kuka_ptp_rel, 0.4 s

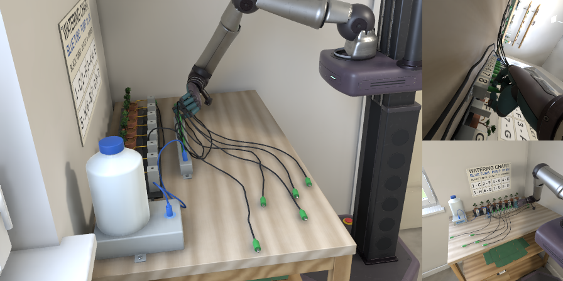R joints 13 75 -20 73 -84 -90 -40, 652 -36 907, 82 43 -38, -45 89 4, 2, tips 14 35 106, 19 59 108, 6 45 63, -10 43 56, -22 42 51. Torso joints 771. Base. Camera 679 1356 1493, -9 -89 -44, -99 12 -5

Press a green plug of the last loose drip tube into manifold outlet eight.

PTP_REL {A1 0.39, A2 -0.62, A3 -0.33, A4 1.66, A5 -0.41, A6 -0.71, A7 -1.20}
GRIP(12.3)
SET_thumb({thumb_x 2.5, thumb_y -9.8, thumb_z 2.2})
SET_index({index_x -1.3, index_y 5.8, index_z 0.0})
SET_middle({middle_x 0.0, middle_y -1.5, middle_z 7.5})
SET_ring({ring_x 0.0, ring_y -1.0, ring_z 2.9})
SET_little({little_x -0.4, little_y -1.0, little_z 2.8})
SET_base({forward 0.0, left 0.0, turn_left 0.06})
